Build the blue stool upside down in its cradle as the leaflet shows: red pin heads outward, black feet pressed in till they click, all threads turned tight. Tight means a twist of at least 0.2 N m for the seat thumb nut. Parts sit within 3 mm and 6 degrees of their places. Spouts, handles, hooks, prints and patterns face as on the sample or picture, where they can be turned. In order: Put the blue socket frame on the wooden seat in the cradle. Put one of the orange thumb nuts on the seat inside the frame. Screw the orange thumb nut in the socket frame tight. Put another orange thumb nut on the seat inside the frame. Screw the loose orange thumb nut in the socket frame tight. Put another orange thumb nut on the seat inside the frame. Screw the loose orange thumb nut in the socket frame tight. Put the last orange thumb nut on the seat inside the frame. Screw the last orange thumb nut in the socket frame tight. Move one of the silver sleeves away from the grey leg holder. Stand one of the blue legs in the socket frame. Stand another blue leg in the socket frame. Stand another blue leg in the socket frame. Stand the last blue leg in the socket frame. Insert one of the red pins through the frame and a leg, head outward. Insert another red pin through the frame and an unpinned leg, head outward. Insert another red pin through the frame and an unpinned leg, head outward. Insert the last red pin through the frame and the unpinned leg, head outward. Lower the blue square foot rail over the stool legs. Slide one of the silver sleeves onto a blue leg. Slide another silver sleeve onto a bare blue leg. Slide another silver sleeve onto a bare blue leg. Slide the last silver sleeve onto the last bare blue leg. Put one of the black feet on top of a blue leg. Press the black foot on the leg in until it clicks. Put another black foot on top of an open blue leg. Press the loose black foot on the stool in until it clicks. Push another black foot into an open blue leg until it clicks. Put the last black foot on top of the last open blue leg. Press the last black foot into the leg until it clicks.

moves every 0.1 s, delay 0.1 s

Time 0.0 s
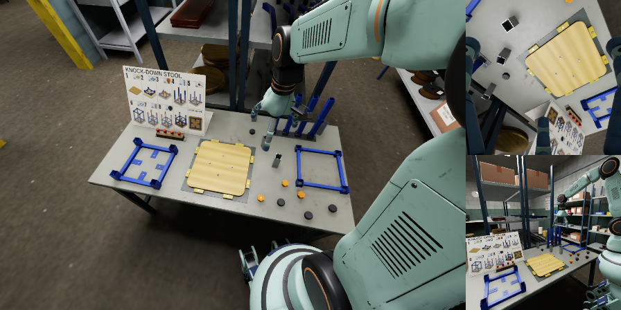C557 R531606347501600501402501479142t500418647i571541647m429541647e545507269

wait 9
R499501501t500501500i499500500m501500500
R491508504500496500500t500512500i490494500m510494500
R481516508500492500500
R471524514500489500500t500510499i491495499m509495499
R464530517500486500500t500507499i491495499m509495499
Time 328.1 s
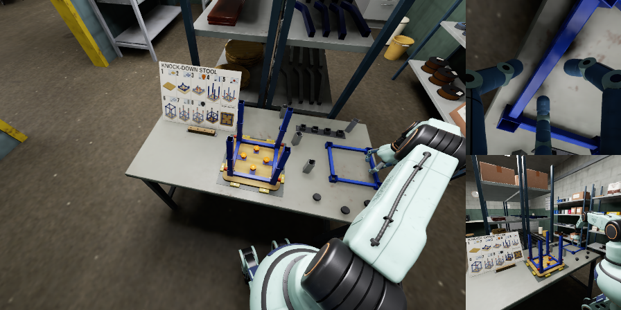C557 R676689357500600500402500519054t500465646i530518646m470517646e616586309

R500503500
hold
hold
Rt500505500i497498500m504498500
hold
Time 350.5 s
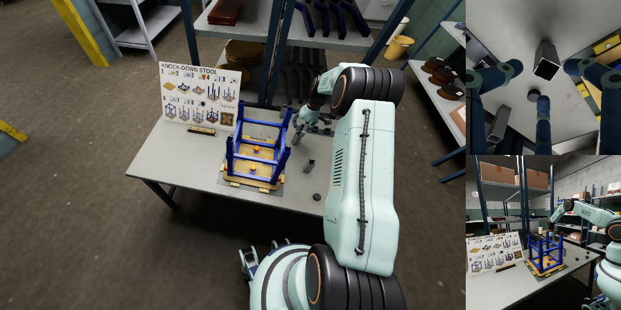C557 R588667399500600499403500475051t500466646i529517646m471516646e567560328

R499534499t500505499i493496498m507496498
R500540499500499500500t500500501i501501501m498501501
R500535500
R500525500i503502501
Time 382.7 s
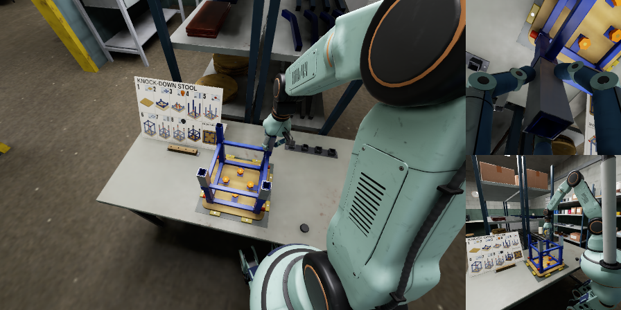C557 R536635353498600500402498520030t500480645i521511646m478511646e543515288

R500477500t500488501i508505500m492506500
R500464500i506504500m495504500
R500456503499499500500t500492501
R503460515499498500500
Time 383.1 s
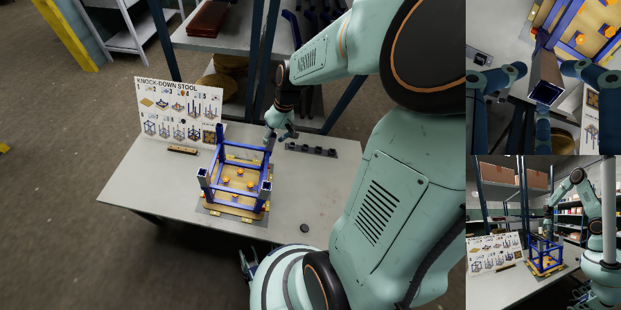C557 R536621354498600500402498520048t500469646i528516646m472516646e544512281

R506471529500497500500
R508489541500497500500
R510505547500497500500
R510518547500496500500
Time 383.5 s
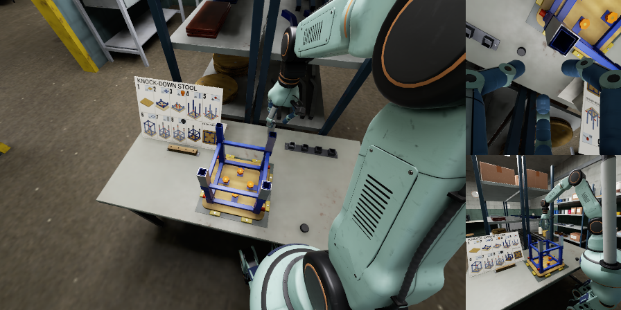C557 R540614370498600499401498515049t500468646i528516646m472516646e545517291

R510525544501496499500
R510533539501496499500
R510538534501496500500
R510541531501496500500
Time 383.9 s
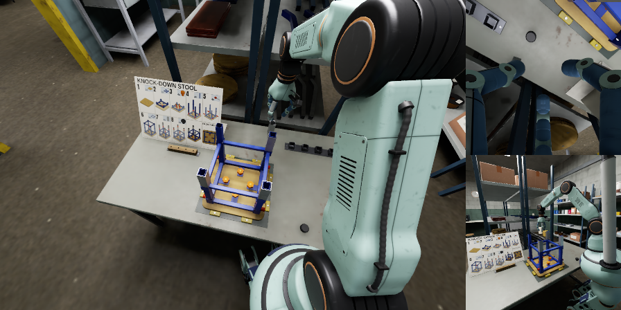C557 R544627387499600499400499509049t500468646i528516646m472516646e546529308

R510542530501497500500
R510542529501497500500
R511542530501496499500
R511541531501496499500
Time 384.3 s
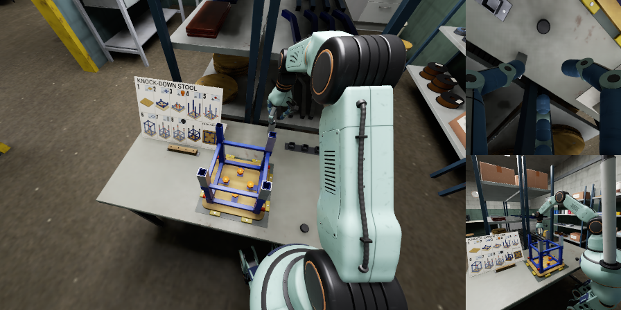C557 R549645400499600499400499504049t500468646i528516646m472516646e548546322

R511540532501496500500
R512537532501496500500
R511533530501497500500
R508526524501498500500
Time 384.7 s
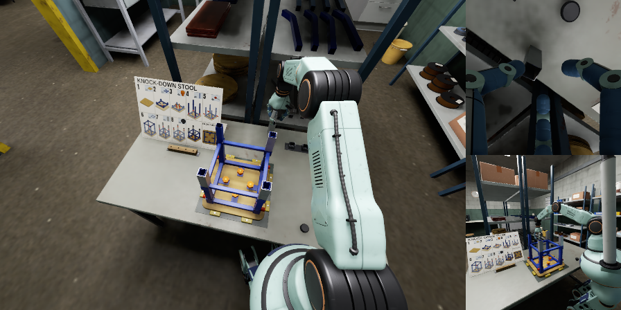C557 R554661413500600499400500498049t500468646i528516646m472516646e551568333

R505517516501498500500
R503509509
hold
hold
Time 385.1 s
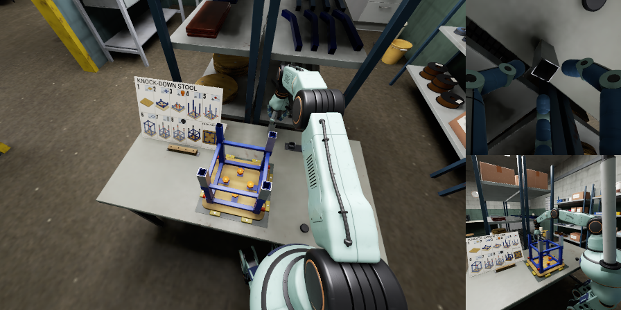C557 R555665418500600499400500497049t500468646i528516646m472516646e552577336

hold
R500511500501501499500
R500524500501502499500
R500535500
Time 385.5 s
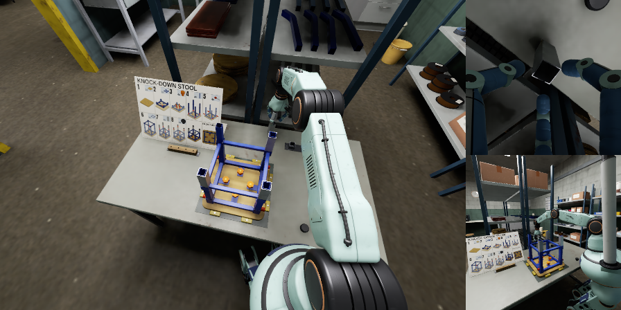C557 R556670418500600500400500498049t500468646i528516646m472516646e551579336

R500539500
R500534500
R500525499
R500513500
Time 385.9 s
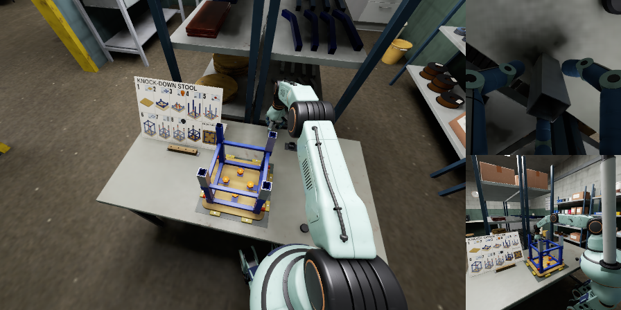C557 R556684418500600500400500498049t500468646i528516646m472516646e552589337

hold
hold
hold
Rt500511500i490495500m509495500
hold
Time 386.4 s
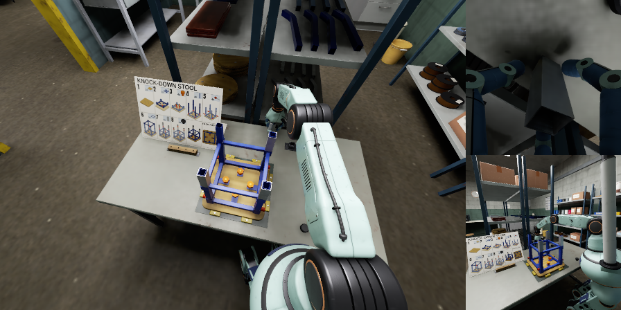C557 R556685418500600500400500498048t500468646i528516646m472516646e552590338

Rt500512500i490495500m510495500
Rt500502500i496498500m504498500
Rt500501499i496498498m504498498
Rt500504497i491495495m509496495
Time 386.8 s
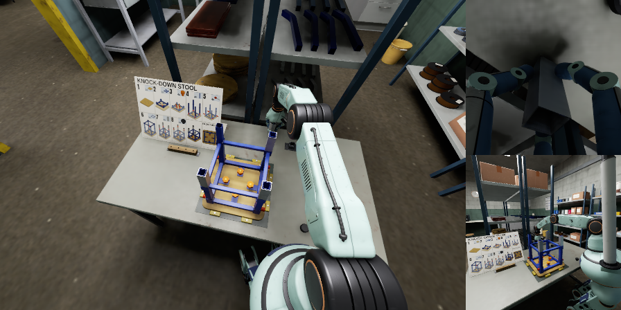C557 R556685418500600500400500498030t500479646i521511647m479511647e552590338

Rt500509495i485493492m514493492
Rm514494493
R499494500t500507497m513494494
R499483500
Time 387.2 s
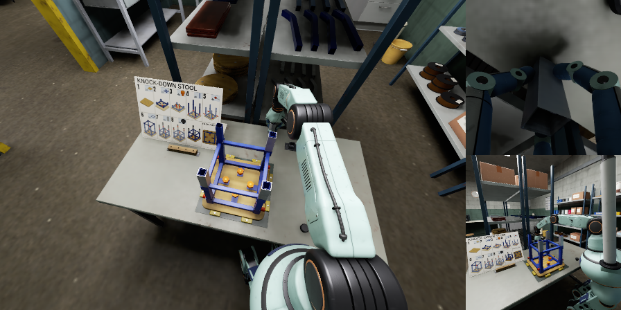C557 R555685418500600500400500498026t500481644i520510646m480510645e551589337

R495471497
R489461492
R481457487m513495494
R475457482500501500500
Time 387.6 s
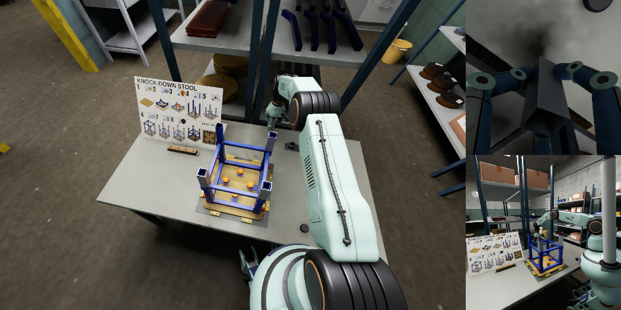C557 R551670415500600501400500498026t500481645i520510645m480510645e549573335

R472460479499503500500
R471463478499504500500
R470465478499504500500
R469465477499504500500
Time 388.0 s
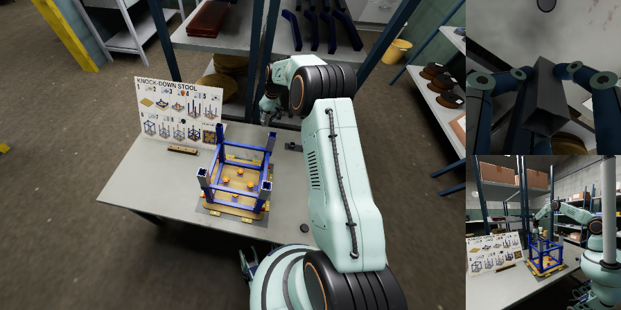C557 R538653406501600501400501503026t500481645i520510645m480510645e542554327

R469465476499504500500
R469465476500504500500
R469465475500505501500
R470464475499505501500
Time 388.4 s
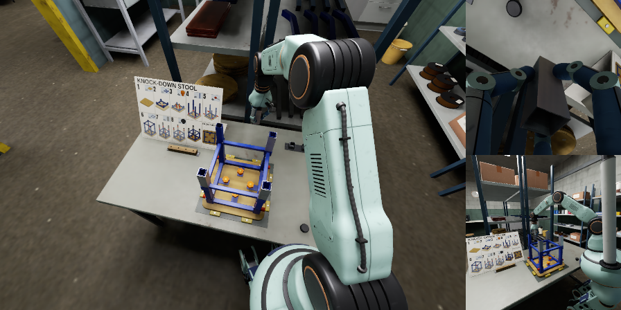C557 R524638395500600501401500510026t500481645i520510645m480510645e537539316

R472464476499504500500
R472464476499504500500
R471465475499504500500
R470466474499504500500
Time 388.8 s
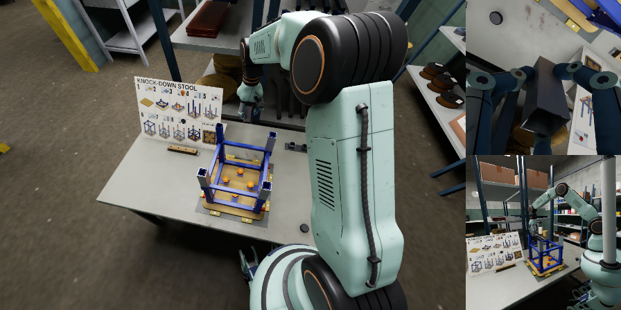C557 R512623384500600501401500517026t500481645i520510645m480510645e533529306

R469468474500504500500i486496494m514496494
R468470473499503501500
R467475472499502501500
R465483473
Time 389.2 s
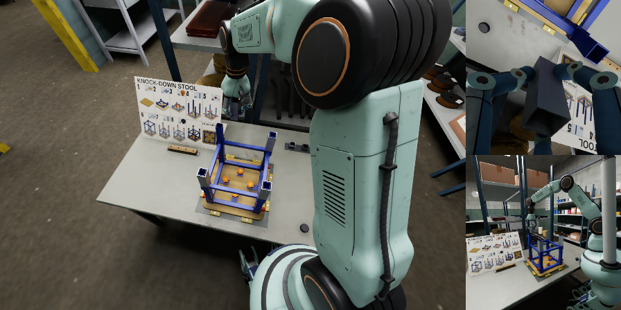C557 R498610372500600501402500521026t500481645i520510645m480510645e530522296

R468491477
R476499483
R486502490
R494501496
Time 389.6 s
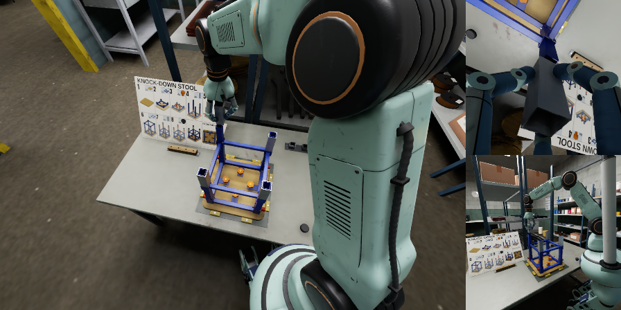C557 R487609365500600501402500521026t500481645i520510645m480510645e527520292

hold
hold
R500507503
R500514504501501501500
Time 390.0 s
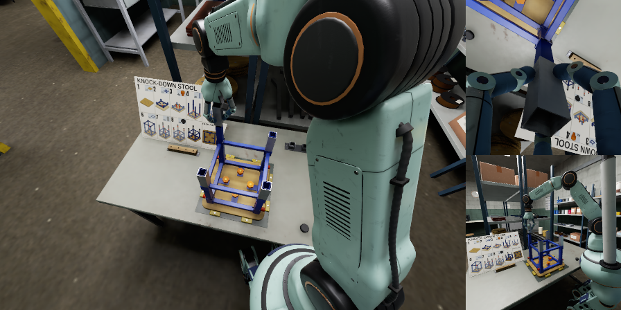C557 R487610365500600500402500521026t500481645i520510645m480510645e527521293

R500515503
R500511500
R500506499
hold
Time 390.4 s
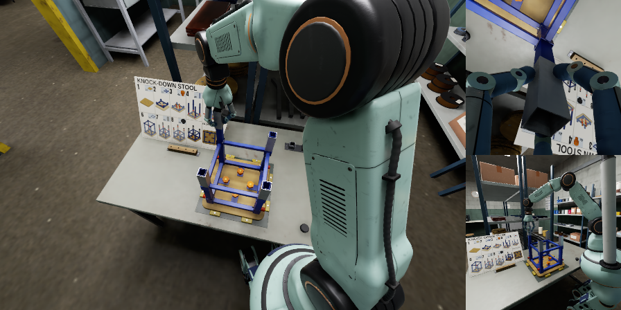C557 R487615365499600501402499522026t500481645i520510645m480510645e526522294

hold
R500509500
R500520500
R500528500
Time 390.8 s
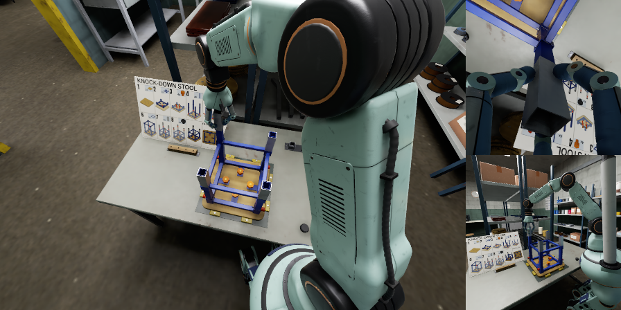C557 R487619366499600501402499522026t500481645i520510645m480510645e526523295

R500532500
R501529500
R501526500
R500519500
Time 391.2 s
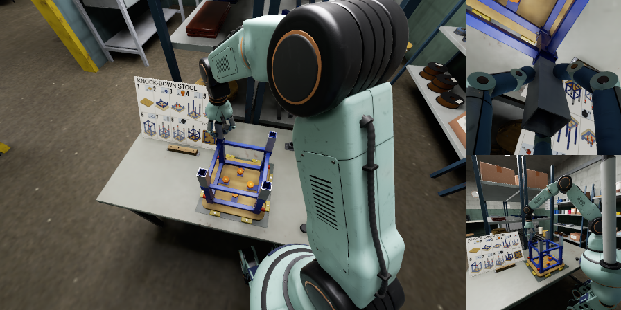C557 R487632366499600501402499522026t500481645i520510645m480510645e524526299

R500513500
R500506500
hold
hold
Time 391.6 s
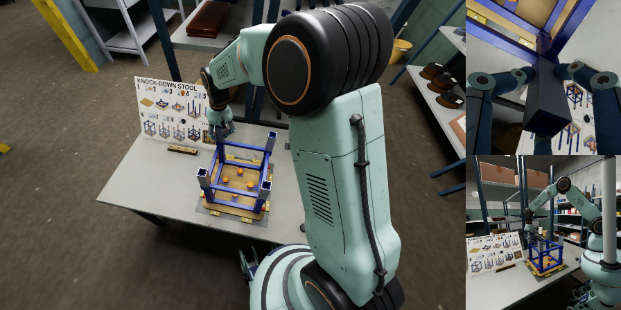C557 R487635366499600501402498522026t500481644i520510645m480510645e523527300

R500501500t500504498i489497495m511497496
R500500500t500501500i496499499m504499499
Rt500499500i501500500m499500500
R500498501t500497500i502501500m497501500
R500489501t500495500i504502500m496502500
R500476500t500489501i507505500m492505500
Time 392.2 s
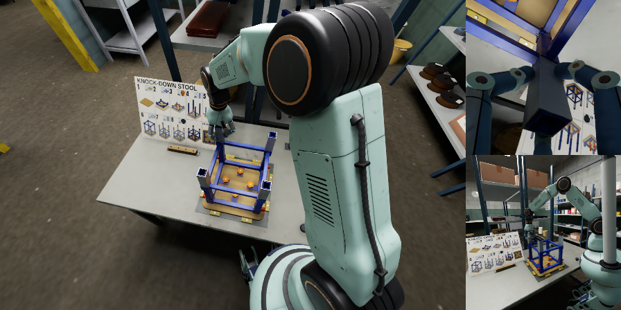C557 R487634366499600501402499522031t500479644i522511646m478511645e524527299

R500462500t500490502i508506501m494505501
R502455501i504504501
R513460509t500497501
R525471519t500498500
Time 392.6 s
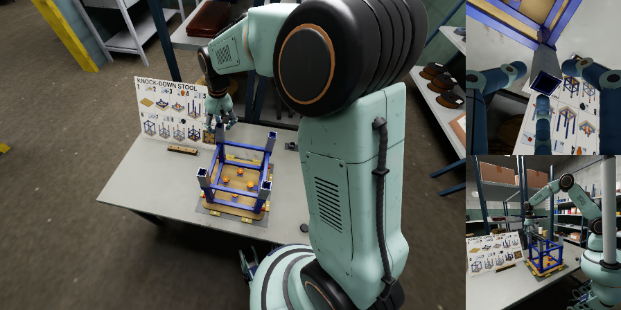C557 R488617366499600502402498522049t500469646i529516647m472516646e527522295

R534490526
R539507529499499499500t500499500
R539519528
R537526527
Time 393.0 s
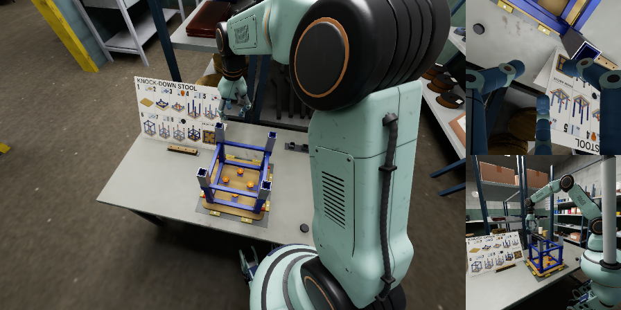C557 R503615377499600500402499521050t500467646i529516647m472516646e532525301

R533532524
R532537521
R530540517
R529542514500500499500
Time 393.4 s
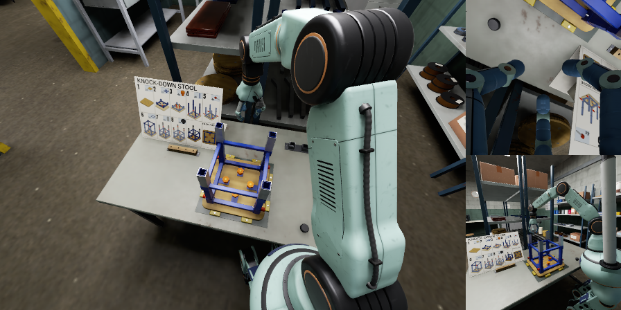C557 R518630387499600500402499521050t500467646i529516647m472516646e535533311

R528543510
R528544508
R528544505
R528544503
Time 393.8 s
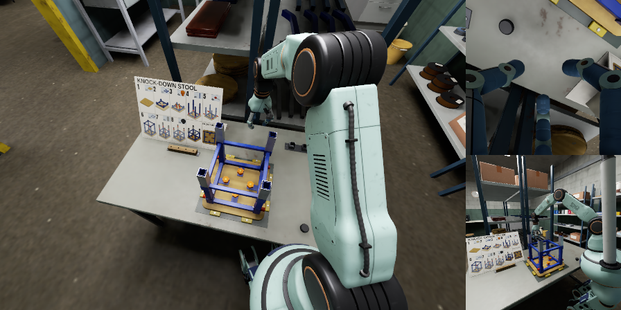C557 R530648391500600499402500521050t500467646i529516647m472516646e540542319

R528545501
R527544500
R527543498
R526540498
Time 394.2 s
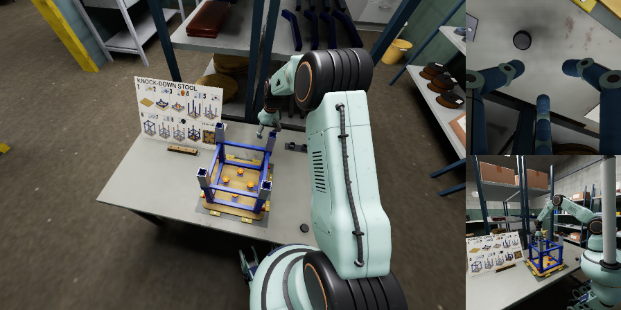C557 R542668392500600499402500521050t500467646i529516647m472516646e545552326

R519530498
R513520498
R507510498
hold
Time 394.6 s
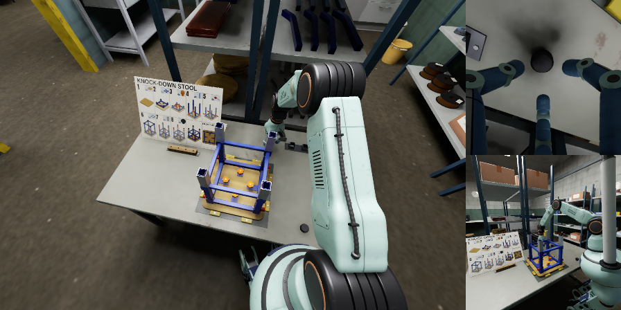C557 R550680391500600499402500521050t500467646i529516647m472516646e548557329

hold
hold
hold
hold
R499509499501500500500t500502500i497498499m503499500
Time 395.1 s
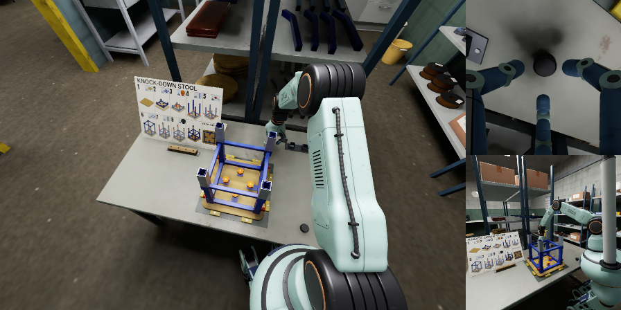C557 R550680391500600500402500521050t500467646i529516647m472516646e548557329

R498518498t500506499i492495498m507496498
R498521499t500502499i497498499m503499499
R499517500t500499501i501501501m498501501
R500510500t500497501
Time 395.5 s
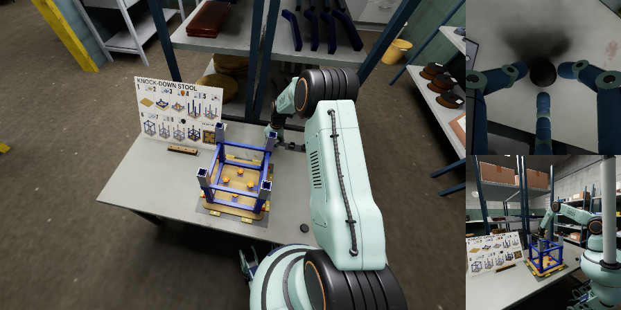C557 R549688391500600500402500521042t500470646i525514646m475514646e548562331

Ri503502501
hold
hold
Rt500511500i491495500m509494500
Rt500509497i489493496m512493496
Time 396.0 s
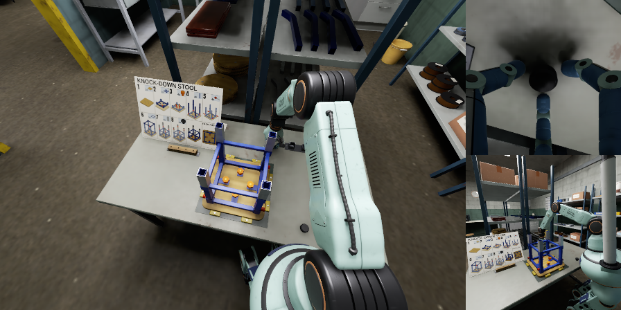C557 R549688391500600500402500521044t500470647i526515647m474515647e548563331

Rt500504500i496498500m504498500
Rt500502500i498499500m502499500
Rt500513495i485492493m515491493
Rt500526487i469482480m531482479
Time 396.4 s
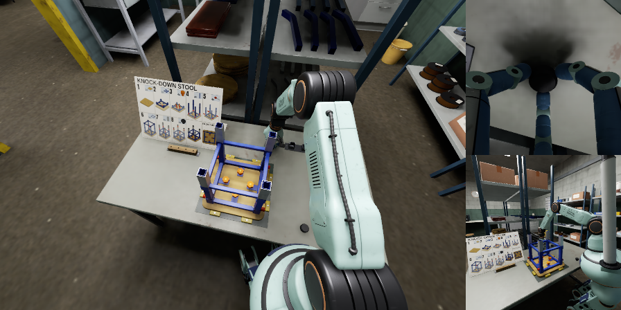C557 R549688391500600500402500521029t500478646i519511646m481511646e548563331

Rt500530482i464479472m536480471
Rt500527485i468481476m533481475
R500494500t500525486i469482478m531482478
R500483500t500524487i470483479m530483479
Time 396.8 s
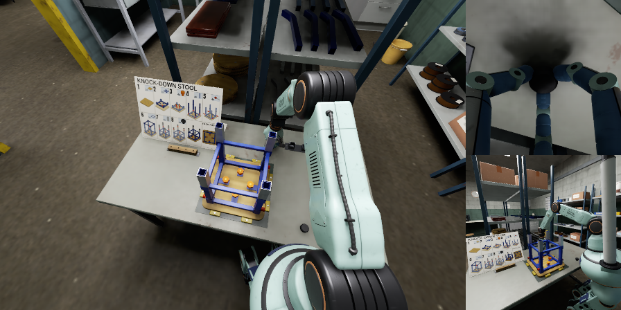C557 R549687391500600500402500521026t500479645i518510645m482510645e548562331

R501470503t500523488i471483480m529483480
R503460508i472484481
R505453515m528484481
R507453521t500522488
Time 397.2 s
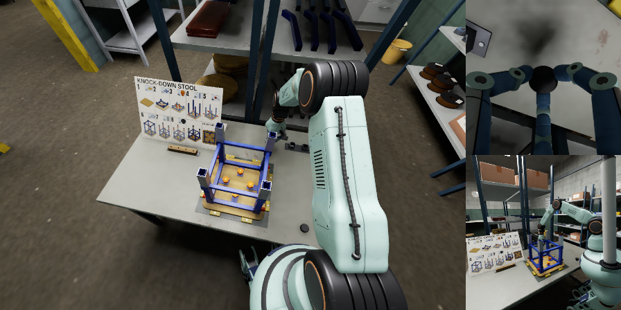C557 R551671394500600501402500521026t500479645i518511645m482510645e548553327

R508455524
R508455527
R507455526
R507457524
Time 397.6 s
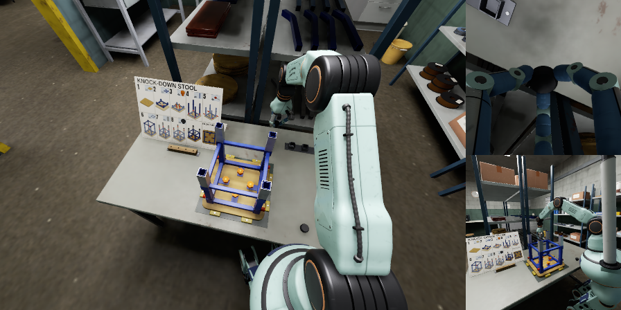C557 R554651405500600500402500521026t500479645i518511645m482510645e550552326

R505463519
R503471512
R501482506
R500492503
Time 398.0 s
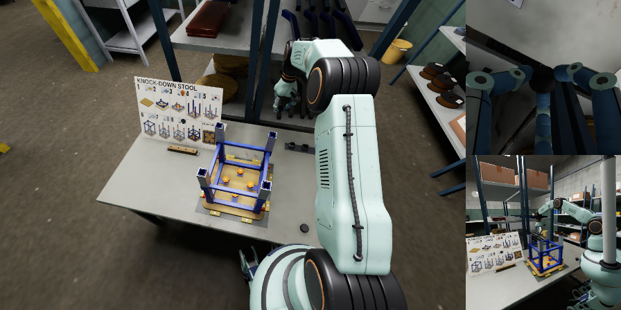C557 R556638411500600501402500521026t500479645i518511645m482510645e551553327

R500499501
hold
hold
B499501500
B497505500
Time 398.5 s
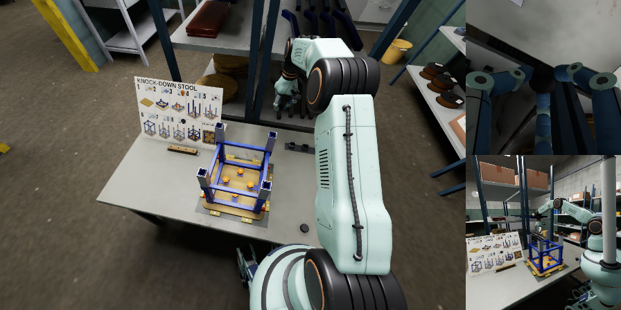C557 R556638411500600500402500521026t500479645i518511645m482510645e551553327

B495511500
B492516500
B489521500
B487525500
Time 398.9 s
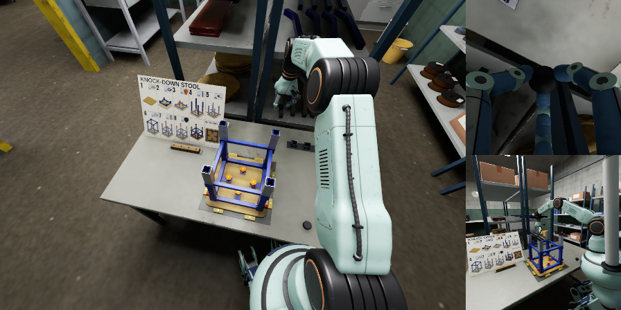C557 R556638411500600500402500521026t500479645i518511645m482510645e551553326

B485529500
B484532500
B483534500
B481536500
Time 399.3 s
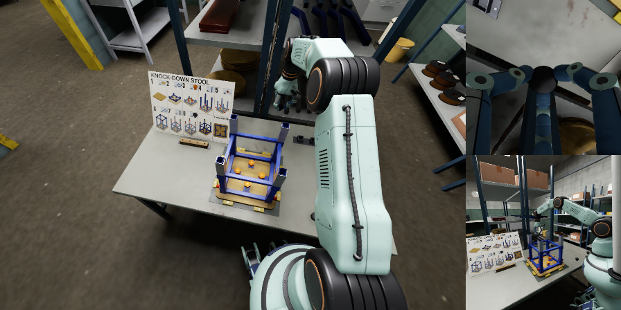C557 R556638411500600500402500521026t500479645i518511645m482510645e551553327

B481537500
B481536500
B482535500
B483533500
